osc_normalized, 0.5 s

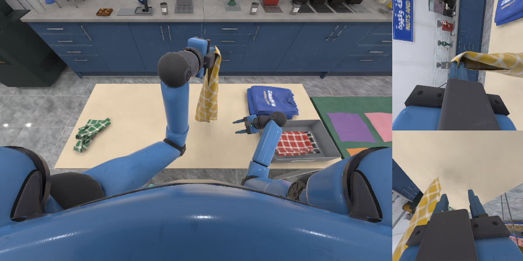R 477 -242 185, 26 57 -78, -84 -27 -47, 50. L 549 -48 591, 84 -45 -30, -29 10 -95, 3. Base. Head 0 62. Camera 94 0 863, 47 0 -88, 0 -100 0

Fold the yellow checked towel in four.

[0.000, 0.000, 0.000, 0.000, 0.000, 0.000, -0.05, 0.001, 0.001, -0.002, 0.000, 0.000, 0.000, 0.91, -0.173, -0.568, -0.002, 0.000, 0.000]
